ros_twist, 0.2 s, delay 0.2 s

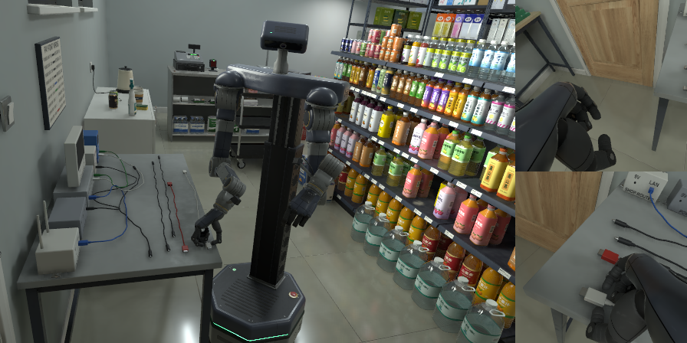R 510 14 -4, 25 28 -93, 75 -66 0, 15, tips 17 26 106, 17 68 107, 6 44 74, -10 41 66, -21 40 59. L 442 269 154, 1 -34 -94, -100 -1 -1, 12, tips 18 -28 107, 17 -67 108, 6 -43 74, -10 -40 66, -21 -39 60. Base. Camera 1456 632 752, -84 -40 -37, -47 88 10

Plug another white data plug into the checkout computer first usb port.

right_twist: {linear: {x: 0.002, y: 0.001, z: -0.001}, angular: {x: 0.00, y: 0.00, z: 0.00}}
right_gripper: {position: 0.008}
right_thumb: {thumb_x: 0.000, thumb_y: 0.000, thumb_z: 0.000}
right_index: {index_x: 0.004, index_y: -0.005, index_z: 0.001}
right_middle: {middle_x: 0.000, middle_y: 0.000, middle_z: 0.000}
right_ring: {ring_x: 0.000, ring_y: 0.000, ring_z: 0.000}
right_little: {little_x: 0.000, little_y: 0.000, little_z: 0.000}
left_twist: {linear: {x: 0.000, y: 0.000, z: 0.000}, angular: {x: 0.00, y: 0.00, z: 0.00}}
left_gripper: {position: 0.012}
left_thumb: {thumb_x: 0.000, thumb_y: 0.000, thumb_z: 0.000}
left_index: {index_x: 0.000, index_y: 0.000, index_z: 0.000}
left_middle: {middle_x: 0.000, middle_y: 0.000, middle_z: 0.000}
left_ring: {ring_x: 0.000, ring_y: 0.000, ring_z: 0.000}
left_little: {little_x: 0.000, little_y: 0.000, little_z: 0.000}
cmd_vel: {linear: {x: 0.000, y: 0.000}, angular: {z: 0.00}}
